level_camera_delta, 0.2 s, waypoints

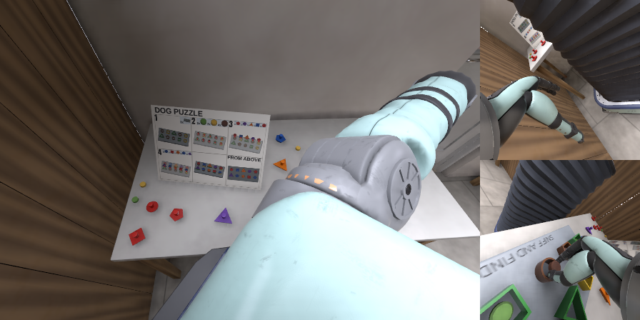R 386 659 300, 0 100 0, -94 1 -34, 9, tips 13 24 104, 13 54 105, 6 38 53. L -242 662 -310, 0 100 0, 5 0 -100, 81, tips 13 10 103, 18 -89 104, 3 -90 105. Base. Head -55 52. Camera 1476, 2 80 60, 100 -2 0

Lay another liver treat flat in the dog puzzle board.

R500502499499500502491t500510497i502488496m500500500 L499500500501500499500 B500500500 E502499
